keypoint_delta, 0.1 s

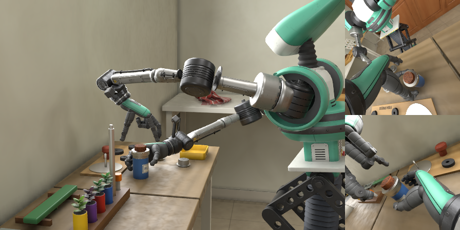R -108 453 1460, -25 25 -93, -97 -1 26, 71, tips 15 4 124, 21 90 125, 4 91 125, -12 90 122, -27 92 108. L -109 366 1451, 1 100 1, -100 1 0, 96, tips 15 12 123, 23 -106 124, 6 -106 125, -10 -40 66, -21 -39 60. Base. Camera 1364, 0 19 98, 100 0 0

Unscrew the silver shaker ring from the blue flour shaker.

R498502493495501501504501499t500501500i500499500m500498500r500500500l500499501 L500500500t500500500i499500500m500500500r501500501l500500500
